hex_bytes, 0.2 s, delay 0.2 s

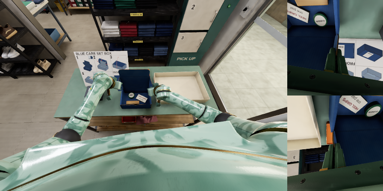R 63 584 395, -21 72 66, -95 1 -31, 2. L -183 563 398, 11 88 47, -97 -1 25, 2. Base. Camera 1546, 0 87 50, 100 0 0

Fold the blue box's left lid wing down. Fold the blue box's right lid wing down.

88985F7F291A6B494AFFF8957B080873A6AB66BFFF800800800
